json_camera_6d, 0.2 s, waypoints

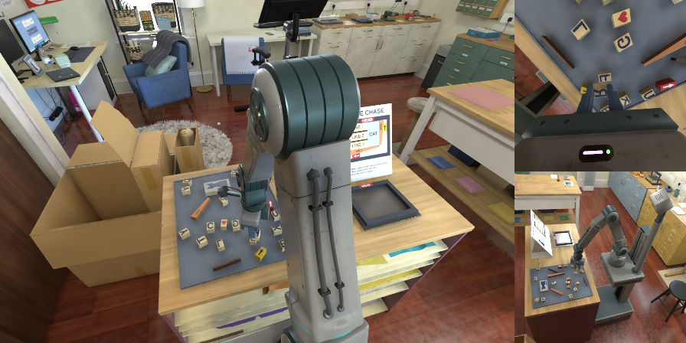R -11 180 747, 0 75 66, 19 -65 74, 24. Base. Camera 719, 0 -75 -67
{"arm": {"position": [-0.011, 0.180, 0.747], "rotation": [-0.982, -0.128, 0.142, 0.191, -0.646, 0.739], "gripper": 0.024}, "base": [0.000, 0.000, 0.000]}

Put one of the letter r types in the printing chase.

{"arm": {"position": [0.049, 0.160, 0.769], "rotation": [-0.984, -0.116, 0.135, 0.178, -0.648, 0.741], "gripper": 0.000}, "base": [0.001, 0.000, 0.001]}
